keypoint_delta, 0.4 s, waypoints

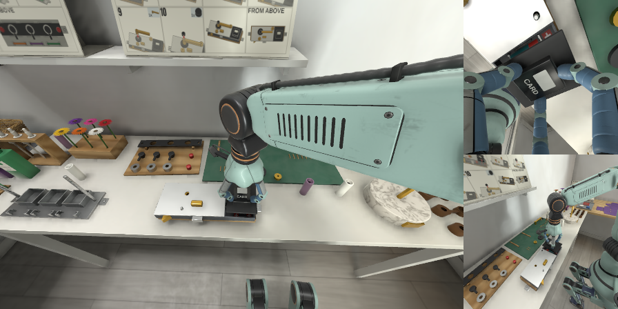R 30 383 230, 1 100 0, 89 -1 45, 49, tips 0 -35 146, 27 16 146, -28 16 146. Base. Head 3 45. Camera 468, 0 71 70, 100 0 0

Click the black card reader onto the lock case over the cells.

R495500495511500505483501494t500524491i472484485m529481484 B500500500
